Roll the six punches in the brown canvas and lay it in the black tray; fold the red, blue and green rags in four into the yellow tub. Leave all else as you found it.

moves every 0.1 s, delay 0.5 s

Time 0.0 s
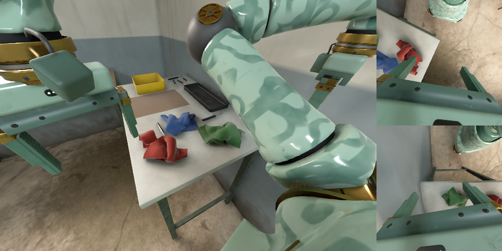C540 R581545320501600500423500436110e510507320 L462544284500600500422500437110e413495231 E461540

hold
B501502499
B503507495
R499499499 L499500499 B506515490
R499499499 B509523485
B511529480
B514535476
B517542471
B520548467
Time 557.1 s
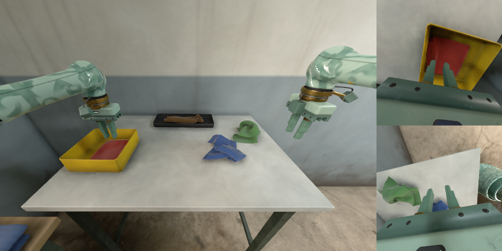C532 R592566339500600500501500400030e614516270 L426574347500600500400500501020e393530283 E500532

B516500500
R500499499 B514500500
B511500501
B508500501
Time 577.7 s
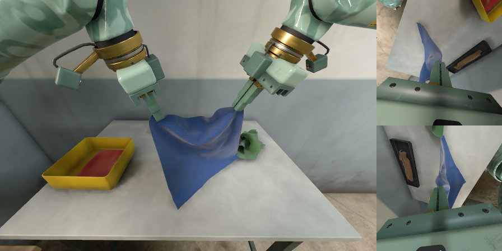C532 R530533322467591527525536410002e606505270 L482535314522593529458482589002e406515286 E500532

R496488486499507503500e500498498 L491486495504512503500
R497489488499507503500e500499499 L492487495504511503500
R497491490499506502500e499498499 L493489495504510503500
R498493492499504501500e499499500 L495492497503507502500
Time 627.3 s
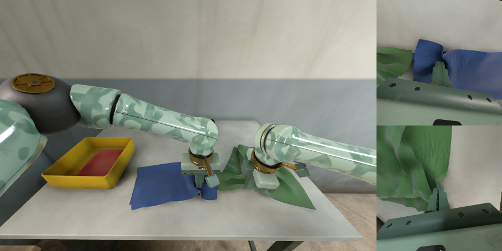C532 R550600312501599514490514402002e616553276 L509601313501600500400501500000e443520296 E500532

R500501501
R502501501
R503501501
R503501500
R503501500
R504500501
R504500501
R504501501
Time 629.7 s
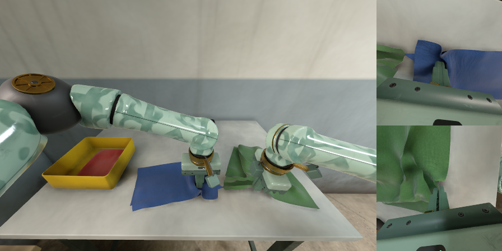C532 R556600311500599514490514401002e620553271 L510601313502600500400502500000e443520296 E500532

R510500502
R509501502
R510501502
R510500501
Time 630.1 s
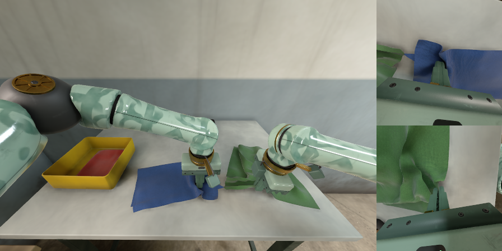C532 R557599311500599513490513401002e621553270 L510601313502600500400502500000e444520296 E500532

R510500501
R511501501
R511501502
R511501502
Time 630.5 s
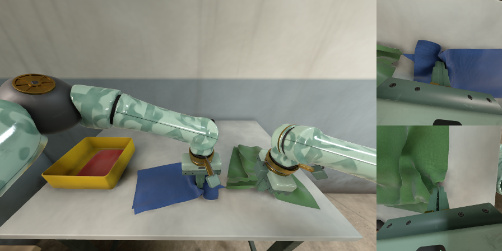C532 R559600310499599514490513401002e622553269 L510601313502600500400502500000e443520296 E500532

R500501501500500500500
R500501502500501499500
R504500502500501497500
hold
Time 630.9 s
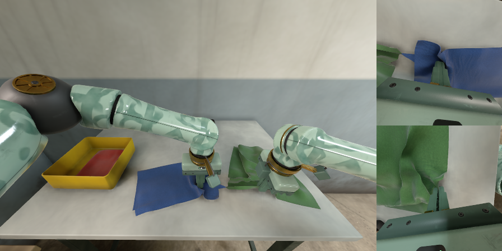C532 R560599310499599514490513401002e623553268 L510601313503600500400503500000e444520296 E500532

hold
hold
R503501503500501497500
R501501502
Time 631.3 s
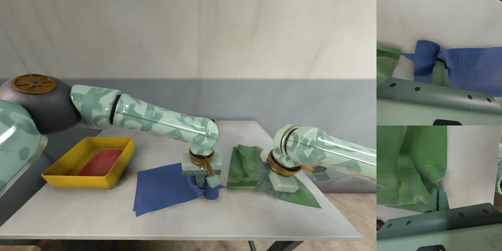C532 R559600310498599514490514401002e623553268 L510601313502600500400502500000e443520296 E500532

R498501501
R495500500
R492500499
R490501498
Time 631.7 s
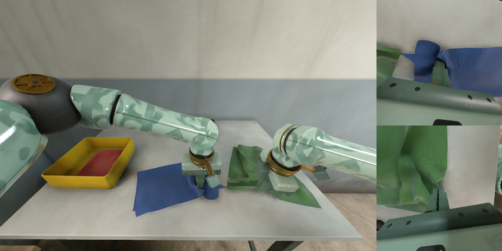C532 R559599310499599514490514401002e623553268 L510601313502600500400502500000e443520296 E500532

R489501497
R489501496
R490501494
R491501492
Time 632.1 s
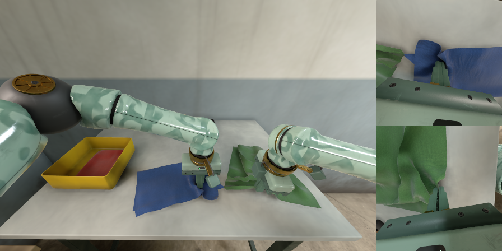C532 R557599310501599514489514402002e621553270 L510601313502600500400502500000e443520296 E500532

R493501491
R494501490
R495500489
R495500489
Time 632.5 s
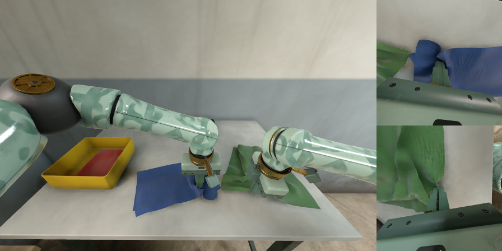C532 R552600308502599514489514402002e619552273 L510601313502600500400502500000e443520296 E500532

R495501491
R496501492
R497501494
R498500496
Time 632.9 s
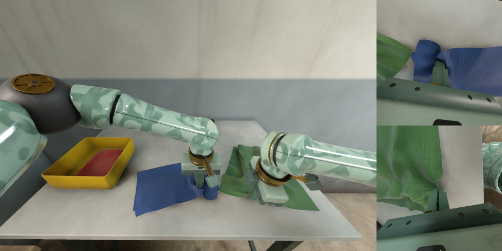C532 R550600303502599514489514402002e618552274 L509601313502600500400502500000e443520296 E500532

hold
hold
hold
hold
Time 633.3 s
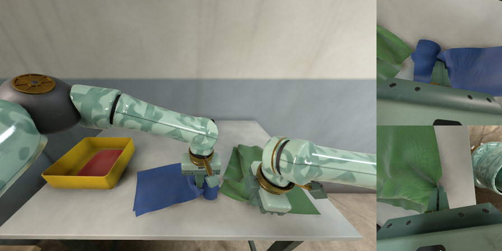C532 R548600299502599514489514402002e617551275 L509601313502600500400502500000e443520296 E500532

hold
R499501502
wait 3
R499500499500500500514
R499500496500500500520
R499499495
R499499496
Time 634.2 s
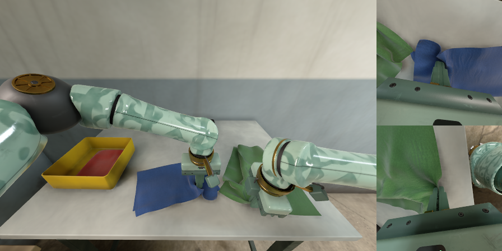C532 R548600298502599514489514402002e617551275 L509601313501600500400501500000e443520296 E500532

R500500498
hold
hold
hold
R499497500 L495513500
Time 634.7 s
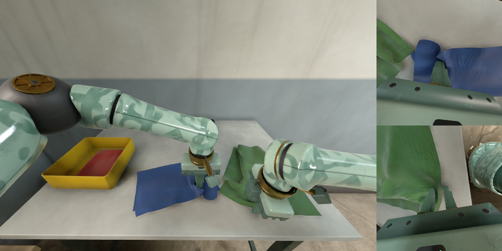C532 R548599296502599514489514402022e617551275 L509601313501600500400501500000e443520296 E500532

R500493498 L495509500
R501488496 L495502500
R503484494499500500503 L495494501500501502500
R509481496498499501500 L495485501500501502500
R514481500498498502504 L496478501500502501510
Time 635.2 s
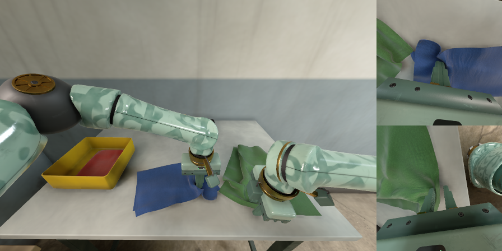C532 R548599296502599514489514402022e618550275 L509601313502600500400502500000e443520296 E500532

R518482504498497502500 L494477502500503501508
R519483506498497502500 L492478504500504500500
R520483507498497503500 L491479504499505500504
R520483507498497503500 L491478503499506500509
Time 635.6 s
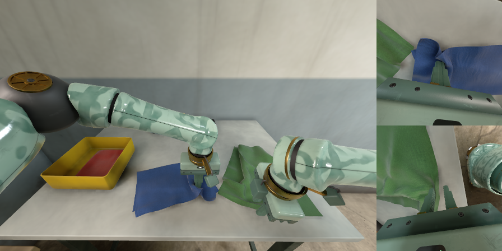C532 R549594293502599514489514402022e619546273 L508600313500600500400500501000e443519295 E500532

R520483506497497502500 L491479504500505500500
R519483506497497502503 L490480504500505501504
R518485506498497502500 L491481504500505501500
R516487505499498501500 L493483503500504500500
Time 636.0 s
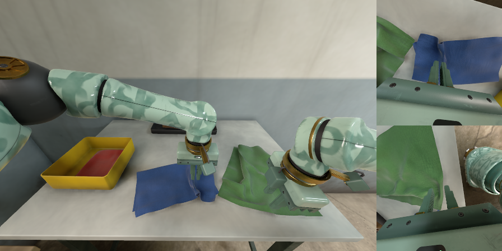C532 R556586295498599511493511401026e624543266 L506590314499600500400499505006e440514293 E500532

R512490504499499501500 L495488502500503500500
R507493503499499501500 L496492501
hold
hold
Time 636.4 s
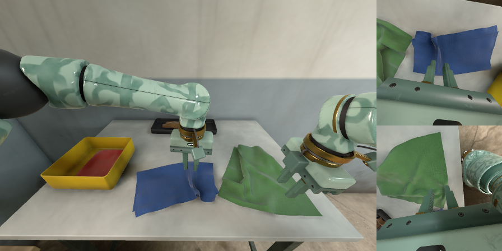C532 R564578298493600507497507400029e629541258 L502581316499600500401499513019e436511292 E500532

hold
hold
hold
R500500498
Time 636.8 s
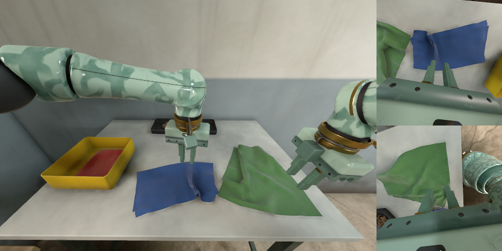C532 R570574300491599505500505400029e630540255 L499575317499600500402499518019e434509290 E500532

L500501500
hold
hold
hold
R502499500 L497500498500499500503
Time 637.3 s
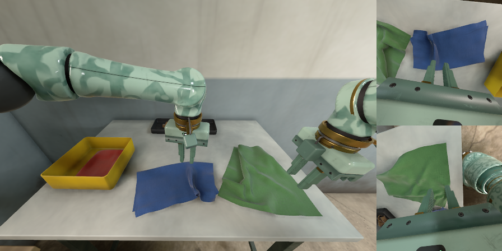C532 R570574300491599505500505400029e630540255 L499575317498600500402499517019e433509290 E500532

R505498502500500499500 L493502498500497499509
R508497505 L488504497500495499500
R511497507499500499500 L483505496500492499508
R515496509499500498500 L480506495500490499500
R516495510 L478507494500489499507
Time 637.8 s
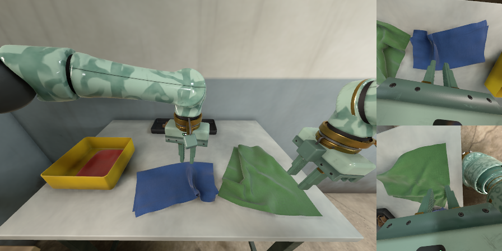C532 R570574299491599505500505400029e630540255 L499576317498600500402499517019e434509290 E500532

R517495511500500498500 L477507494500489498500
R517495511499500498500 L477507494500489498508
R517495511 L476508495500489499500
R517495511500500498500 L477508495500489499507
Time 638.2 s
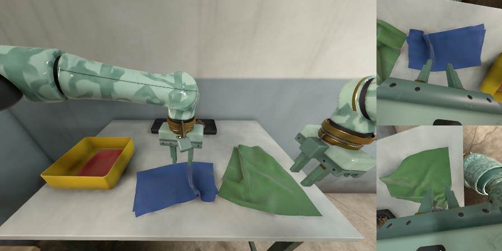C532 R573573301492600504500504400029e631540255 L494577316500600500400500510036e428508290 E500532

R517495510500500498500 L477508494500489499500
R516495510499500498500 L477509494500490499500
R517496511 L477511495500492499500
R517496511500500498500 L476515496500495500500
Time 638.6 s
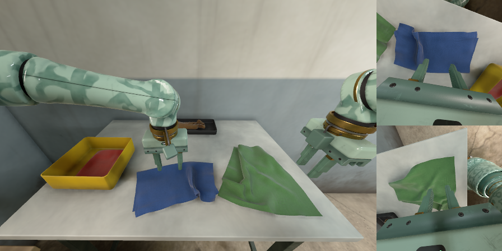C532 R580571306494600503500503400029e631540255 L485580314502600500400502493051e418508287 E500532

R518495511500500498500 L476519496
R517494510499500498500 L478521496500500500503
R515495509499500498500 L485521497
R513496508 L491521498
